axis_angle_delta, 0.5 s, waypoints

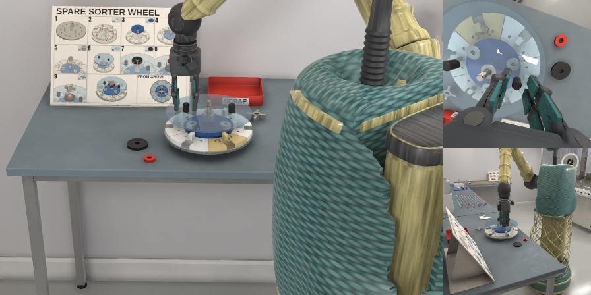R 772 -109 118, -1 0 -100, 61 79 -1, 34. Base. Camera -723 932 958, 69 -54 -47, -61 -79 2

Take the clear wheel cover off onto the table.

position: -0.2 0.1 -1.0; rotation: 0.18 -0.86 0.47 0.2
base: 0.0 0.0 0.0
